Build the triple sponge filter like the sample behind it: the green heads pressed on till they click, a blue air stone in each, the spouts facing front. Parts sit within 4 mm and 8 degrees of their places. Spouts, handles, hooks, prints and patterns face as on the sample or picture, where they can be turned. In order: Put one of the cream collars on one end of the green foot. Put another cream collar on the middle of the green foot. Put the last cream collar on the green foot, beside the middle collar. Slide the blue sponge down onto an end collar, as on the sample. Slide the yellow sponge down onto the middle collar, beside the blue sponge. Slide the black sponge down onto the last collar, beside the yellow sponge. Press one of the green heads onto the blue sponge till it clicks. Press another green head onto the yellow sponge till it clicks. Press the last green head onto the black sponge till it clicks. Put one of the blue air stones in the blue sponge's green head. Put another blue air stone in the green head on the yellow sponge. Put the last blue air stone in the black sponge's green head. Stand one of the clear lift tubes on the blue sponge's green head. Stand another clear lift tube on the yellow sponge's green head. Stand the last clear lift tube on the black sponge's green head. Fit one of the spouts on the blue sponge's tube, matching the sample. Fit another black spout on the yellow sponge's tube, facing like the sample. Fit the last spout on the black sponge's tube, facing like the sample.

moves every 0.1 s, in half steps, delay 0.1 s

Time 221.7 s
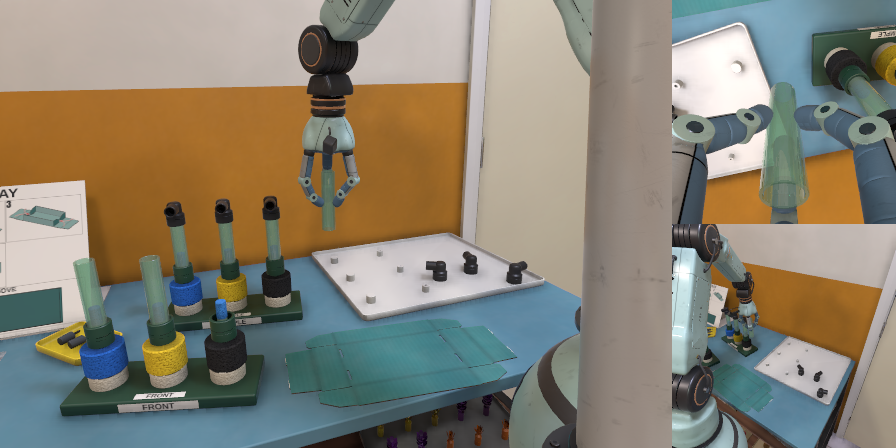C517 R490545428496600509411493544019t500482646i514509645m485509646e544434372

R454494404
R449496408
R443498410
R439502411
R434506415
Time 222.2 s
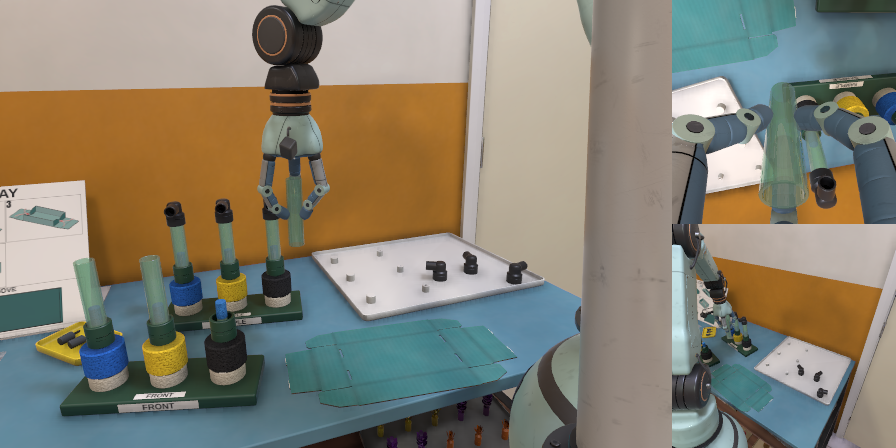C517 R476544402497600508411494545019t500482646i514509645m485509646e541432363

R432510420497500499500
R427514424
R428520432
R436526444
R453530463
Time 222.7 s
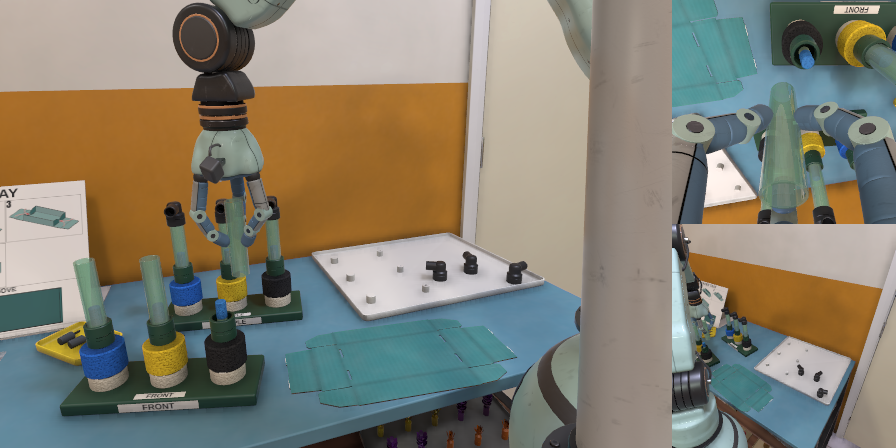C517 R458549383498600508411495545019t500482646i514509645m485509646e528437359

R475530483
R490522495
R497510499
R500502500
hold
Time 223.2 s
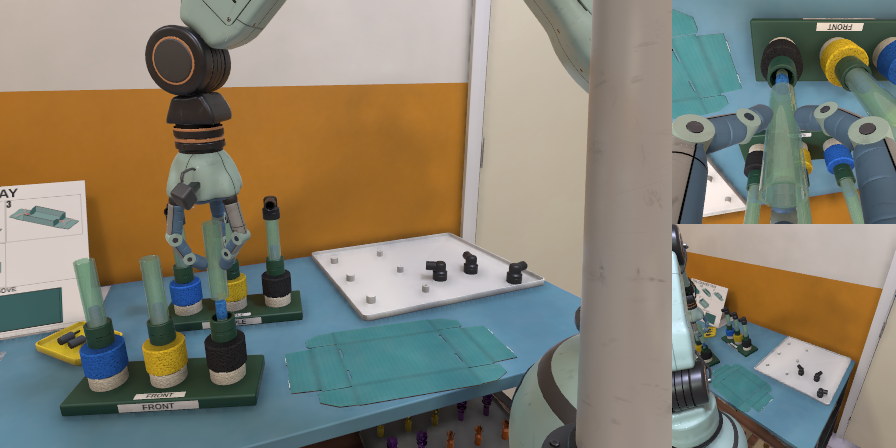C517 R454554380498600507411495545019t500482646i514509645m485509646e524440359

hold
R500508500497500499500m529480477
R500516500495500498500
R498522501
R500524500
R500522500
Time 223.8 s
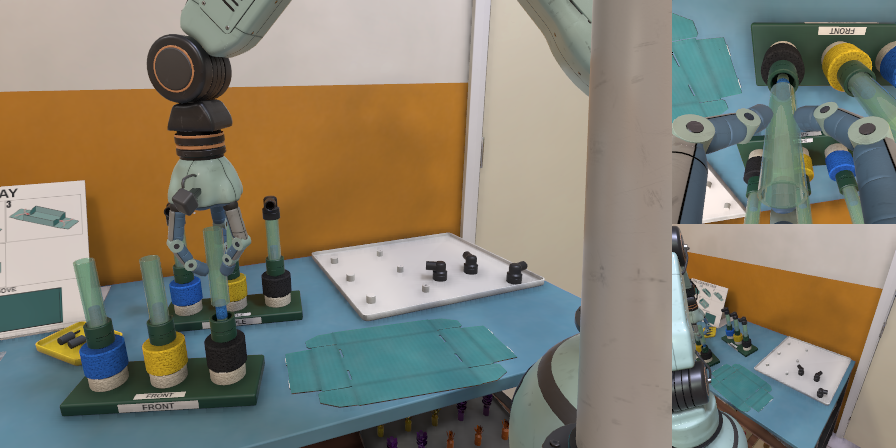C517 R454557380499600505411497545019t500482646i514509645m484508646e522442360

R500518500
R500512500
hold
hold
hold
